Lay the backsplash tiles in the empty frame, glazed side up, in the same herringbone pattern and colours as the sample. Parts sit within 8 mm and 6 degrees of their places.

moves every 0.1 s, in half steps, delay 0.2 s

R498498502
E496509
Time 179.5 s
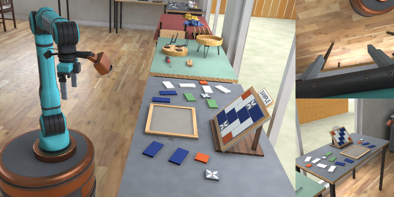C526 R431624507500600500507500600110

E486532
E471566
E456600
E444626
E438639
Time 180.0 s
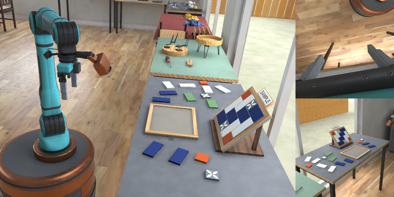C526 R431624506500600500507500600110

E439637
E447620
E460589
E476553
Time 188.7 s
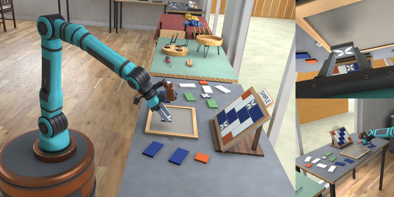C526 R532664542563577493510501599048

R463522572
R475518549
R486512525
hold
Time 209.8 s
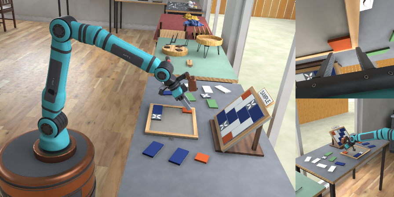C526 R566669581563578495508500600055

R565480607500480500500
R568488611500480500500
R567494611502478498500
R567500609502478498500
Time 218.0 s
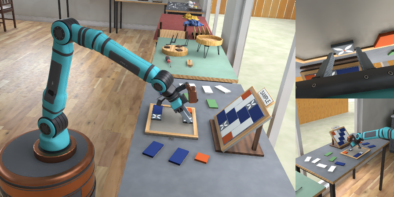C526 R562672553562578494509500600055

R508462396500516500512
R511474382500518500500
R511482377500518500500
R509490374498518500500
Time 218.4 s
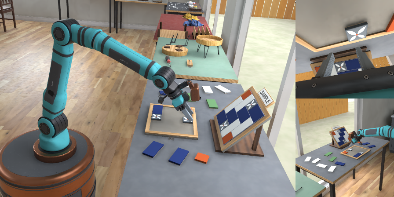C526 R563664538562578490517500599067

R510496375498518500500
R509500376498518499500
R510502377499518498500
R510508378499518498500
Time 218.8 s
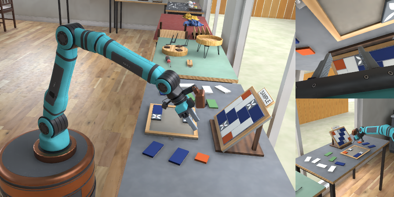C526 R565663519560578484526500597067

R509512379498516501500
R507520389498516501500
R506522405497512499500
R504524431499510498500
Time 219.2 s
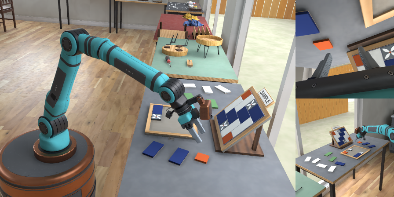C526 R568665494558578477537500593067

R502520455
R500512480
R499504494
hold
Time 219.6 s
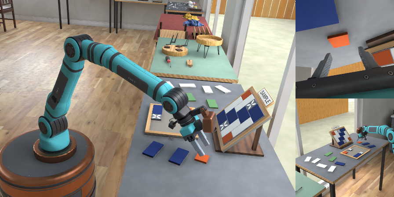C526 R569669482557578474542499591067

hold
R496512502
R496524502
R496530500
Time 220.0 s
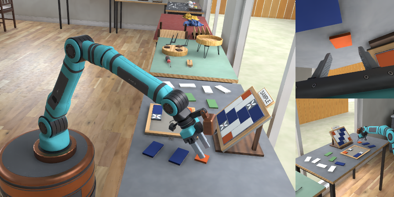C526 R569670482557578474542500591067

R496524502
R496512502
hold
hold
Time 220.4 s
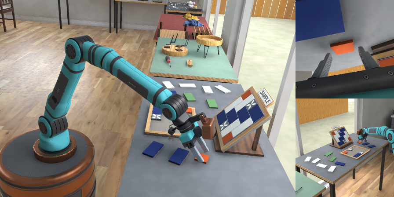C526 R568675482557578474542500591067

R498498501500500500472
hold
hold
R499496503
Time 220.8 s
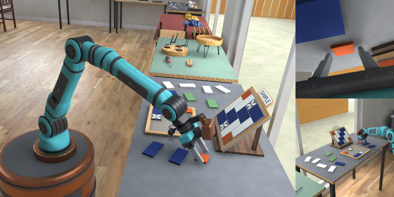C526 R568676482557578474542500591054

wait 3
R498482501
R495466504
R479446521498496501500
R460436543498492501500
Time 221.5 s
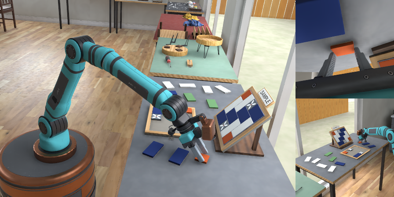C526 R568675482557578474542500591048

R437438568500486500500
R419452588500482500500
R407468599500480500500
R403478605500480500500
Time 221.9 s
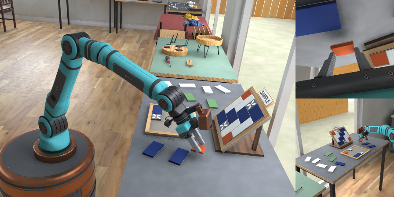C526 R563666488558578476538500592048

R401490606502478499500
R401498606503478501500
R400504605502478501500
R404510604500480502500
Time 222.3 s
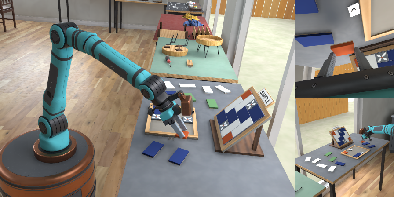C526 R545662507561577484525500597048

R412518596500482500500
R424524585500484500500
R442526561
R461524541500492502500
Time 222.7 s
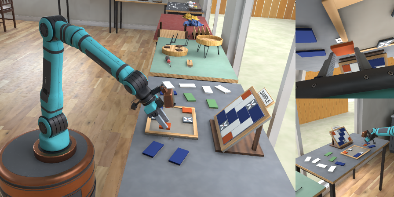C526 R530664523562578490515500599048

R480516520
hold
hold
hold
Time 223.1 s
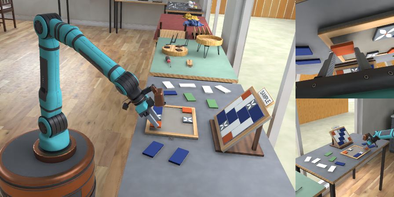C526 R522668531562578494509500600048

R496504502
R496510502500500498500
R496518502
R498518502
R498514502
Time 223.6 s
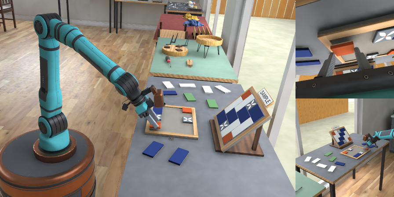C526 R522670531562578494509500600048

R498508502500500500510
R498502502500500500507
hold
hold
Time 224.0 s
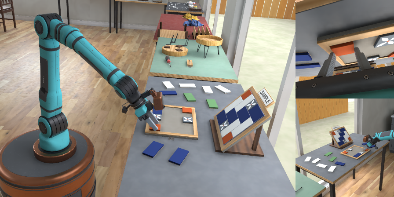C526 R522673532563578494509500600055

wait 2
R498486500
R498474496500502500500
R497464472500510500500
R495462446500518500500
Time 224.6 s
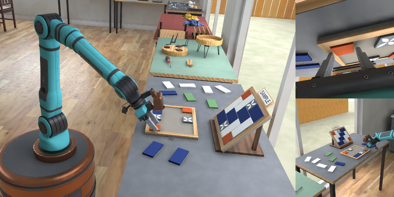C526 R522672531563578494509500600055

R493470414500528502500
R491478394500534502540
R491490384500536502540
R490498381500536502540
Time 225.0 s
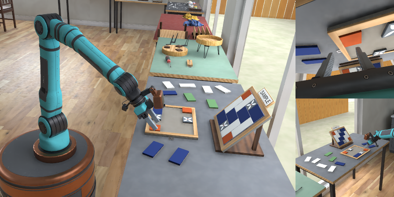C526 R521667523562578489518500598055

R491506392499534502500
R492512405499530503500
R493516431498522501500
R494516454
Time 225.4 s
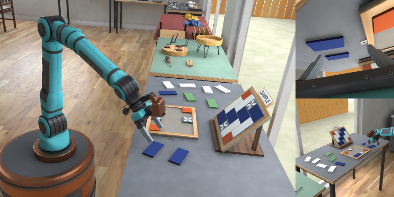C526 R520667503557579477538499592109

R495510478497506499500
hold
hold
R498496501500500500500
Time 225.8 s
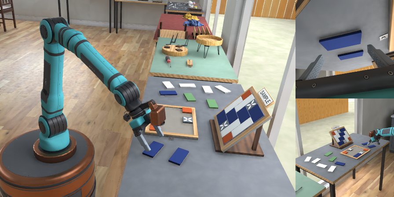C526 R519670493554579471547500588109

hold
hold
R499512503
R499524503
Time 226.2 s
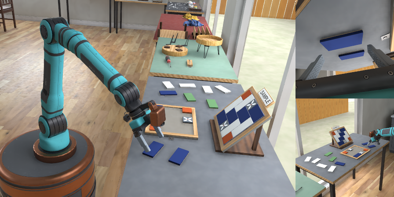C526 R519670493554579471548500588109

R499532503
R498526501
hold
hold
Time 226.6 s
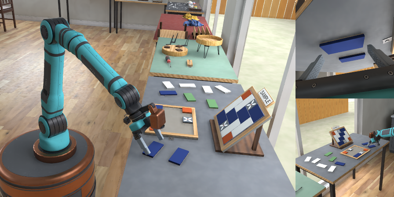C526 R519674493554579471548500588109

hold
R499496503500500500480
hold
hold
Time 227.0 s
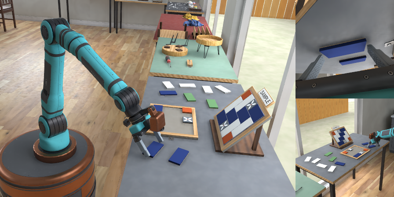C526 R519676493554579471548500588109

hold
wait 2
R498484501
R498470505
R502450521500496500500
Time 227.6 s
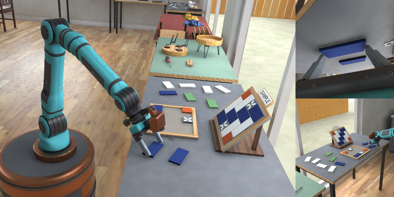C526 R519676493554579471548500588098

R509440545500492500500
R518442576500486500500
R526452602500482500500
R529464617500480500500
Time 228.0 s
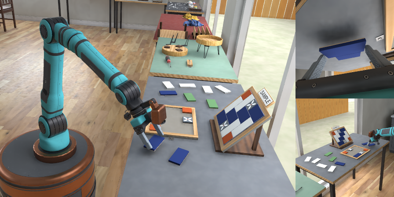C526 R521667499555579473544500590098

R531474625500478500500
R531484626500478500500
R532492627501478497500
R531498627501478497500
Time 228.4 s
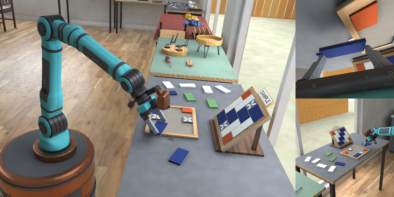C526 R527662519557579480533501594098

R531502626502478499500
R531506626500478500500
R530514624500480500500
R528520615500482500500
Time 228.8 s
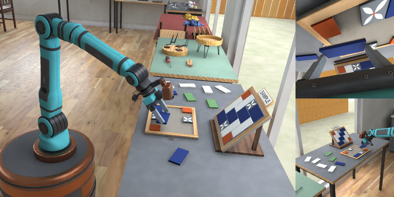C526 R532662538560579486522500598098

R524522599502484500500
R517524572502488500500
R510524549
R505514524
